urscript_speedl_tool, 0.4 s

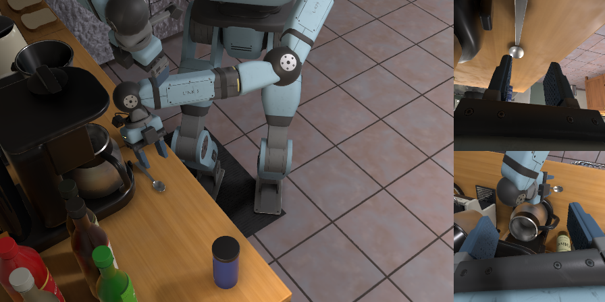R -176 681 829, 0 94 34, 79 21 -57, 94. L -187 991 836, 27 90 -33, 77 0 64, 45. Camera 1055, 0 76 65, 100 0 0

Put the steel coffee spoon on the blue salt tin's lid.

speedl(in_tool([0.000, 0.000, 0.000, 0.00, 0.00, 0.00]), a=5) # right
rq_move(0) # right
speedl(in_tool([0.007, -0.002, 0.000, -0.01, 0.02, 0.01]), a=5) # left
rq_move(134) # left
